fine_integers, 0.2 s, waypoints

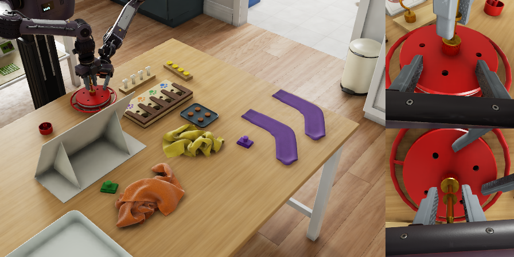R 454 -88 897, 0 0 -100, -1 100 0, 32. L 430 -46 857, 47 -80 -37, -86 -51 0, 72. Base. Camera 1961 -1112 2112, -50 58 -64, 76 65 0
45383,-8770,89667,87,-31394,12,3183,43023,-4561,85716,19254,-11023,13098,7185,0,0,0

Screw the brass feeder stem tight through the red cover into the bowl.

45442,-8730,89629,6898,-30617,31,3183,42829,-4240,84313,19609,-11239,12773,7185,10,-16,1
